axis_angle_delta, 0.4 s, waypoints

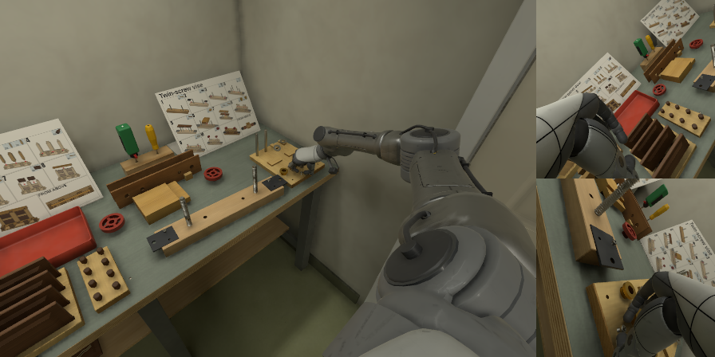R 643 -683 828, 25 -23 -94, 82 57 8, 7, tips 17 34 123, 18 68 124, 6 46 80, -11 44 71. L 575 238 1117, 0 0 -100, -94 34 0, 8, tips 17 -33 123, 18 -68 123, 6 -47 80, -11 -43 71. Base. Head -41 40. Camera 119 -57 1478, 58 -50 -65, -65 -76 0

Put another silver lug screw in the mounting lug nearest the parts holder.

right position: 0.0 0.0 -0.3; rotation: -0.77 -0.27 -0.58 0.1; gripper: 0.3; thumb: 0.1 0.3 -0.1; index: 0.0 -0.4 0.0; middle: 0.0 0.0 0.0; ring: 0.0 0.0 -0.1
left position: 0.0 0.0 0.0; rotation: -1.00 0.00 0.00 0.1; gripper: 0.8; thumb: 0.0 0.0 0.0; index: 0.0 0.0 0.0; middle: 0.0 0.0 0.0; ring: 0.0 0.0 0.0
base: 0.0 0.0 0.0
head: 0.1 0.0
